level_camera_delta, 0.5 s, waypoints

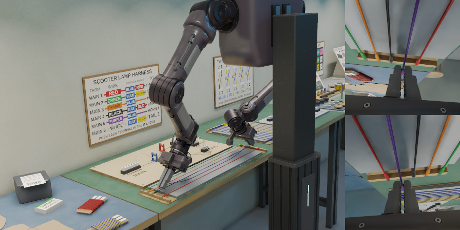R 334 617 1889, 46 71 53, -74 -2 68, 4. L -70 617 1446, -47 72 -51, 75 2 -66, 4. Base. Camera 1442, -1 24 97, 100 5 0

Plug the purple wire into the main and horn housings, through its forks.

R477450536515514541496 L481451539550467519496 B500500500
